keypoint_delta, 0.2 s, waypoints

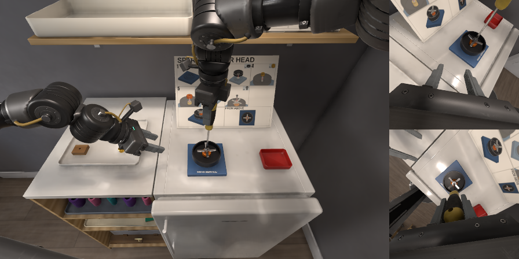R 43 359 393, 0 100 0, 42 0 91, 33. L -124 463 378, 59 74 32, 48 0 -88, 50. Base. Head 12 46. Camera 588, 0 73 69, 100 0 0

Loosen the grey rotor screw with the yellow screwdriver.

R500500500505500537494500463 L500500500 B500500500 E499500
